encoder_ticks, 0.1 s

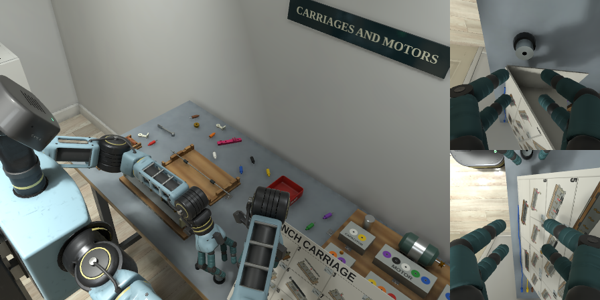R joints 108 91 -91 120 -82 105 -150, 363 -392 240, 0 0 -100, 100 -1 0, 44, tips 18 -30 131, 19 30 131, -19 30 131, -19 -30 131. L joints 68 -13 -87 75 -117 64 97, 372 -263 84, 8 -47 -88, 99 16 0, 37, tips 19 27 131, 19 -27 131, -19 -26 131, -19 26 131. Torso joints 704. Base. Camera -60 -666 1039, 54 52 -66, 71 -71 3
3277,3082,1014,3409,1120,3243,344,44,18,-30,131,19,30,131,-19,30,131,-19,-30,131,2824,1899,1061,2906,722,2773,3156,37,19,27,131,19,-27,131,-19,-26,131,-19,26,131,704,0,0,2048

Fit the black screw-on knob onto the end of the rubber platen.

3277,3081,1014,3409,1121,3242,345,45,18,-31,131,19,30,131,-19,30,131,-19,-30,131,2796,1895,1041,2881,703,2732,3146,37,19,26,131,19,-26,131,-19,-26,130,-19,27,130,704,0,0,2048
